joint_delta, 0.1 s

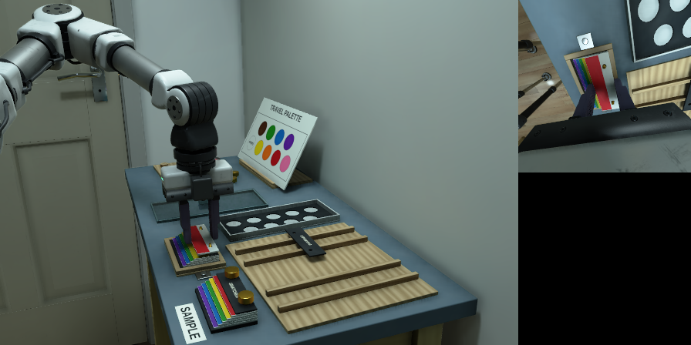R joints -73 110 96 136 81 72 -153, 573 36 39, 0 0 -100, 100 5 0, 35. Torso joints 572. Base. Camera 460 -749 407, 26 91 -31, 96 -28 -2

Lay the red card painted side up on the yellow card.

R503497508499507497498492
